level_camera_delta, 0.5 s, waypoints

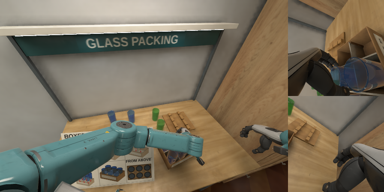R 482 457 230, 0 100 0, 11 0 99, 58, tips 15 10 124, 22 84 126, 4 83 125. L 197 585 318, -35 91 24, -57 -1 -82, 59, tips 15 -9 125, 22 -83 126, 4 -83 125. Base. Camera 685, 0 62 78, 100 0 0

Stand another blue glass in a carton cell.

R500500500500502500500t500500500i500500500m500500500 L456452553500500500505t500502500i500497500m500497500 B500500500
